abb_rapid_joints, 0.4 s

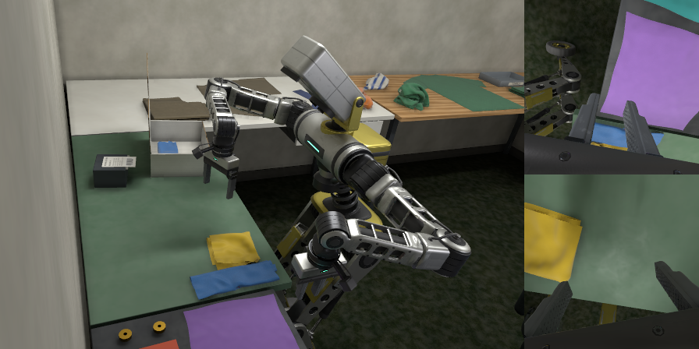R joints 100 32 -93 113 -83 88 57, 385 -80 146, 5 2 -100, 39 -92 0, 101. L joints 136 94 -122 109 -78 101 -71, 329 423 164, 0 -17 -99, 100 -1 0, 31. Torso joints 355. Base. Camera 790 1038 895, -38 -78 -50, -92 38 11
T_ROB_R: MoveAbsJ [100.4,32.5,-92.8,113.1,-83.3,87.6,57.4], vmax, fine, tool0;
T_ROB_R: g_MoveTo 100.9;
T_ROB_L: MoveAbsJ [136.1,93.6,-122.3,109.4,-78.3,100.9,-71.4], vmax, fine, tool0;
T_ROB_L: g_MoveTo 30.6;
Set_torso [355.3];
Set_base [0.0,0.0,0.0];

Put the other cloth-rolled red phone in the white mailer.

T_ROB_R: MoveAbsJ [99.5,13.2,-92.9,99.8,-84.1,86.8,74.4], vmax, fine, tool0;
T_ROB_L: MoveAbsJ [136.1,93.6,-122.3,109.3,-78.2,100.9,-71.5], vmax, fine, tool0;
